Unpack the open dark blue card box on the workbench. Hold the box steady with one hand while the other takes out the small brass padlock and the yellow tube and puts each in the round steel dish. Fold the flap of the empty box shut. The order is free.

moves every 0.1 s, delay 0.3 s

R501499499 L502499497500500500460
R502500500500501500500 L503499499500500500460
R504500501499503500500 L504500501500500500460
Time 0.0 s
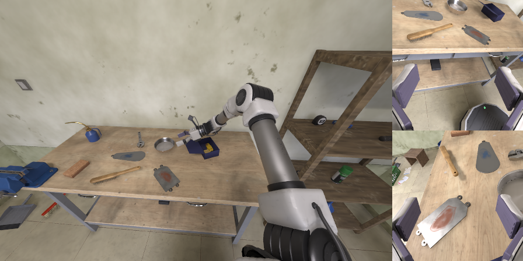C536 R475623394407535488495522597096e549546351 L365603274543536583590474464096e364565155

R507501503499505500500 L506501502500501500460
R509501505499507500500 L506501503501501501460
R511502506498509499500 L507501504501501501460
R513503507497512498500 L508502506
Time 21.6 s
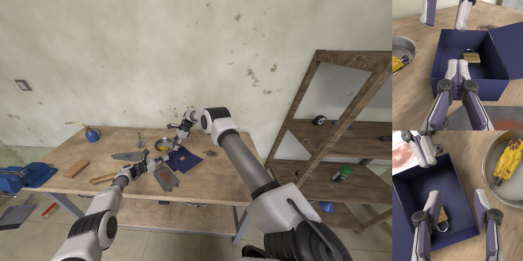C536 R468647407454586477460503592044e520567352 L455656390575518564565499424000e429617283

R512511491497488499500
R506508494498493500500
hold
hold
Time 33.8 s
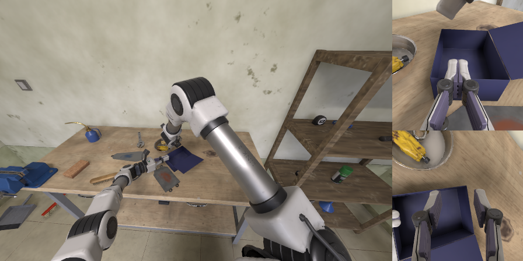C536 R474637402500574567571453552044e500532324 L455656390575518564565499424000e429617283

R532496463498490498500
R534500462494493502500
R535504461492496505500
R530509465490499510500
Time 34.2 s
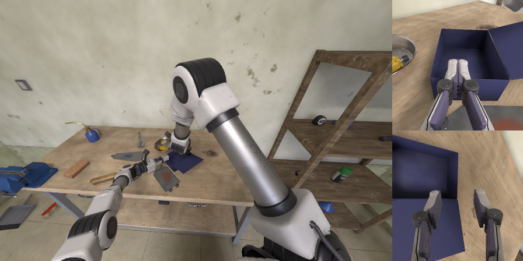C536 R487634387497572569555444561044e507522320 L455656390575518564565499424000e429617283

R524513471489501514500
R517514478489502516500
R513512483490503516500
R510510486491504516500
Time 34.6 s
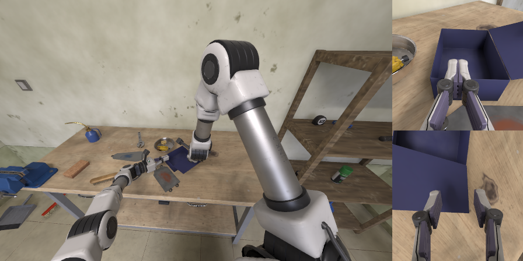C536 R500636372485578560557457570044e527518327 L455656390575518564565499424000e429617283

R508510488491505516500
R507518489491505516500
R506526491492505515500
R499530499495502510500
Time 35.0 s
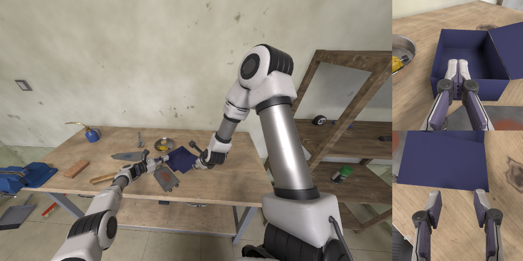C536 R504640366471581551567479571044e545522335 L455656390575518564565499424000e429617283

R489528508498499505500
R482519515500498502500
R480506517
R484488515499500499500
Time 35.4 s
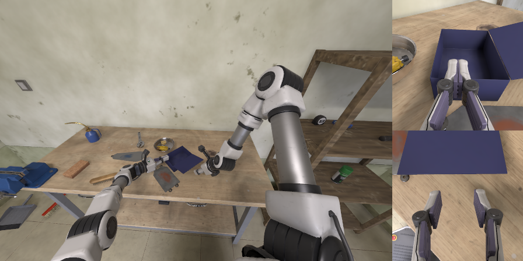C536 R505652364457579544573501569044e555537346 L454656390575519564565499424000e428617283

R488474511498500498500
R489467511498501497500
R487468513498501496500
R483471515497501495500
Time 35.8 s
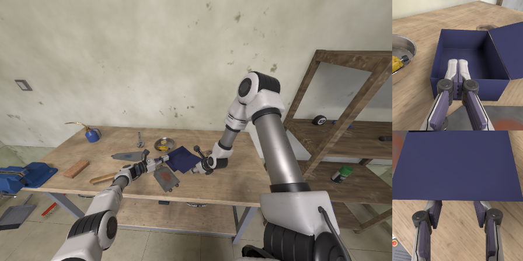C536 R499652370456579543572502569044e547533343 L455656390575518564565499424000e429617283

R480475518496501495500
R479481521497501494500
R479487521497500493500 L501500495e497495503
R479492518497500495500 L500492495500501500500e495471509
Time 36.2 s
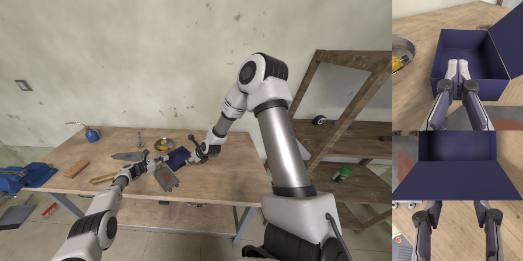C536 R493640377462583540573501568044e539522334 L455656390575518564565499424000e429617283

R482496515497501499500 L497483493
R487499514 L486478484
R490501512 L475479473499500501500
R490504511 L466481466
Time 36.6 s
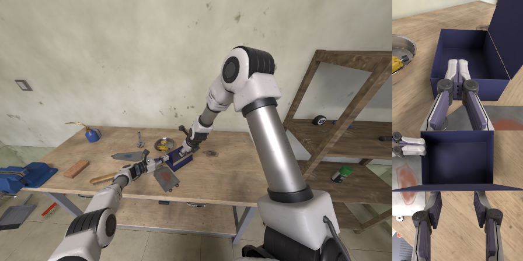C536 R484635385469588536573499568044e528522331 L455654389575518564565499424000e428606285

R489506511 L464483465
R487512514 L470487471
R486517515 L479491480
R487524515500500500500 L489496489
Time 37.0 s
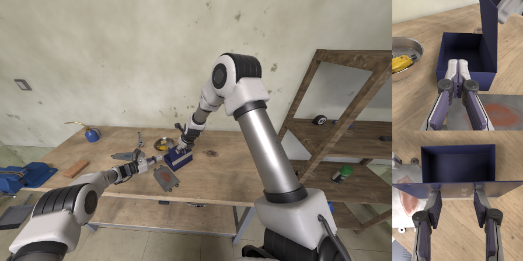C536 R479637390468588535574500567044e523526333 L444647379574519564566499425000e420583286

R489527513
R492525508
R496519504
R499514500
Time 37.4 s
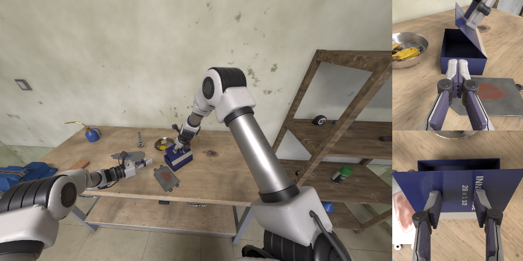C536 R474645397469588535574500567044e517536338 L436644372575519564565499424000e417578285

R500510498
R501506497
hold
hold
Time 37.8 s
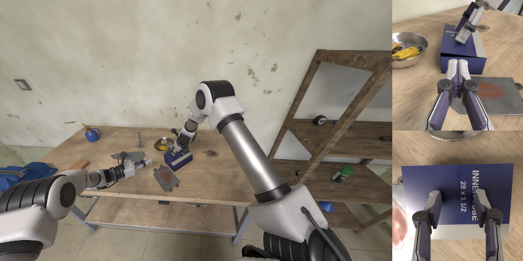C536 R472653399469588535574500567044e515542340 L436644372575519564565499424000e417578285

L500499499
hold
hold
hold
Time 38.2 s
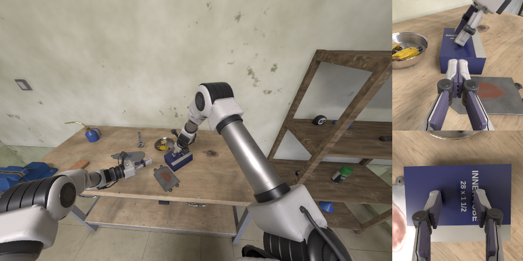C536 R472654399468588535574500567044e515542341 L436644373575519564565499424000e416578285

hold
hold
L500500499
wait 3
R506502497500505500500 L501499499500500500540
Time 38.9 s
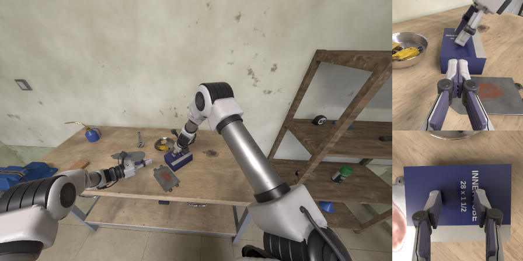C536 R472654399468588535574500567044e515542341 L436644373575519563565499424000e416578285

R512502497500510500500 L501499499500500500540
R518501496500515501500 L501499498500500500540
R521501495500518500500 L500499498500500500540
R523502495500519500500 L500498498500500500540
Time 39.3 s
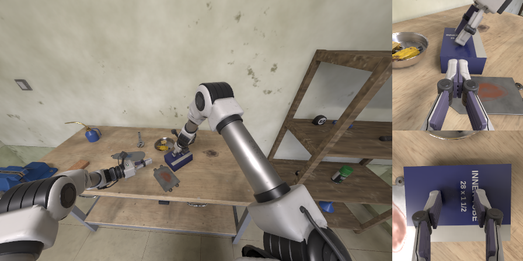C536 R473654400469588536575500566044e515542341 L436644373575519564565499424001e417578285

R524502495500519499500 L500498498500500500540
R525502496500519499500 L500499498500500500520
R525502497500520499500
R524502499500520500500
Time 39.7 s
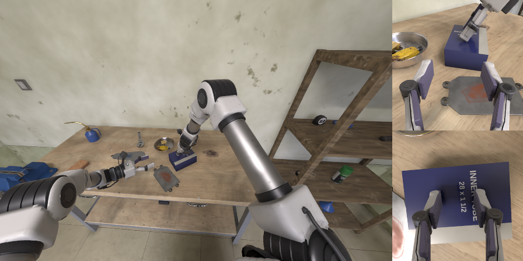C536 R480654399477588542589501546044e516539340 L436644373575519563565499424076e417578285

R523502500500520500500
R522502501500520499500
R521501502500519499500
R520501503500519499500
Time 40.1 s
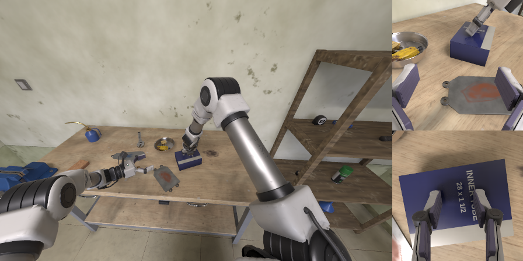C536 R490654400490588546598500521044e519538340 L436644373575519563565499424096e417578285

R520501504500520500500
R520501505500520500500
R520501507501520499500
R519501508501520499500
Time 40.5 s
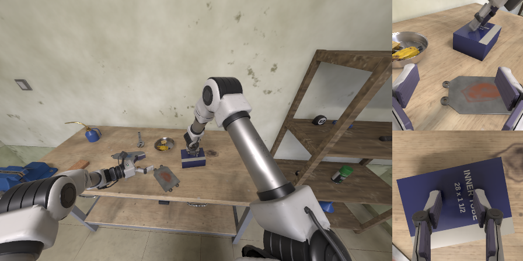C536 R499654402504588547600500490044e521539341 L436644373575519563565499424096e417578285

R518501508500520499500
R517501509500520500500
R517501510500520500500
R517501512500519499500
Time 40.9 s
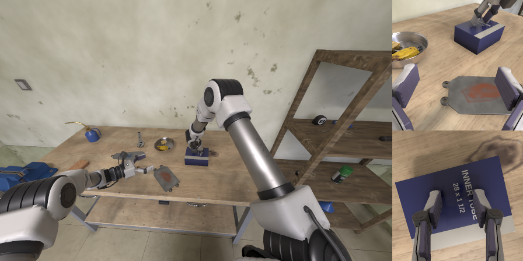C536 R506654405517588544593500463044e522541343 L436644373575519563565499424096e417578285

R517501513500519499500
R516501514501520499500
R516501516501520500500
R515501516501520500500
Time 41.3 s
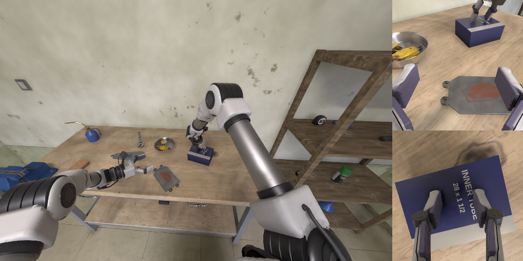C536 R513654410528588537579500439043e523545346 L436644373575519563565499424096e416578285

R514501515501519499500
R513501515501519499500
R512501515501518500500
R510501512501515500500
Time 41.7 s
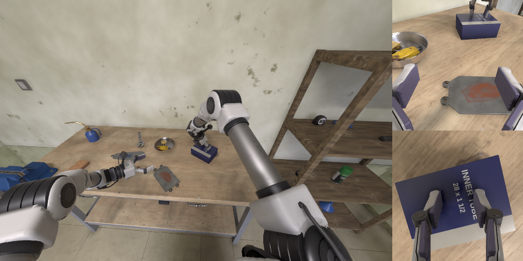C536 R519654416538588528559500420044e524552349 L436644373575519563565499424096e416578285

R508501509500511500500
hold
R502501501501502499500
hold
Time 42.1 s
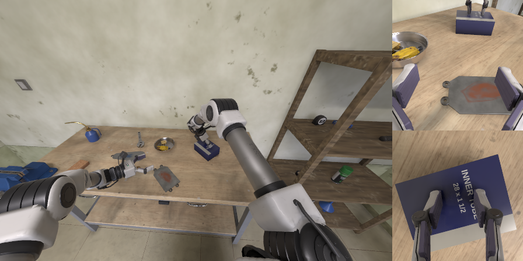C536 R523654422543588519539500408044e524560352 L436644373575519563565499424096e417578285

hold
hold
R501489499501500500540
R498478498501500500540
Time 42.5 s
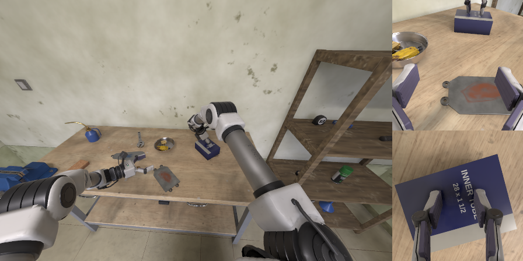C536 R523654423544588517536500407044e524561352 L436644373575519563565499424096e417578285

R489467494500500500540
R480463490500500500535
R474463488
R474468487
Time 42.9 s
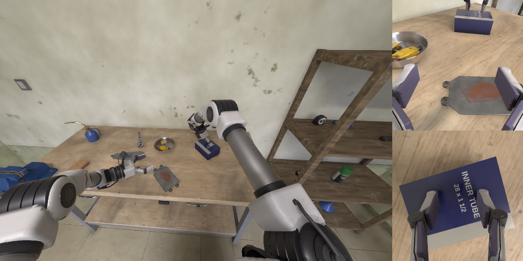C536 R522649422544588518536500407073e524556350 L436644372575519563565499424096e416578284

R478475490
R485483493 L501499499
R493491496
hold
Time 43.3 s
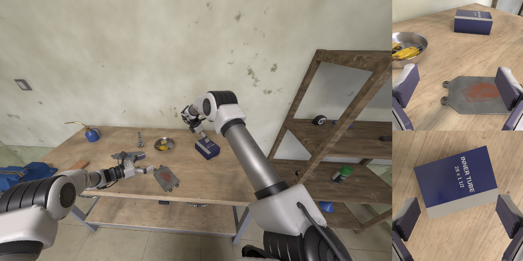C536 R512635418544588518537501407096e519548345 L436644373575519563565499424096e417578285

hold
hold
hold
R499499498
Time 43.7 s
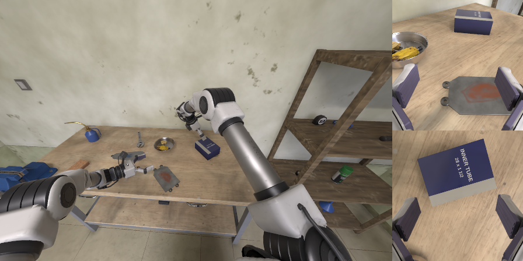C536 R510632417544588517536500407096e518547344 L437644373575519563565499424096e417578285

R499499499
R499499499
hold
hold
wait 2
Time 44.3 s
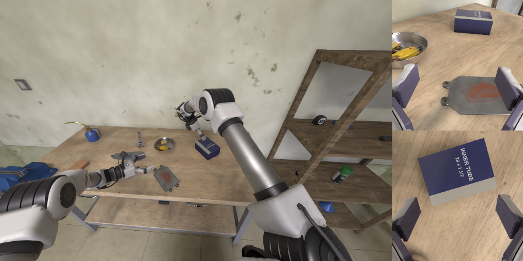C536 R509632417544588517536500407096e517547344 L436644373575519563565499424096e417578285

hold
hold
hold
hold
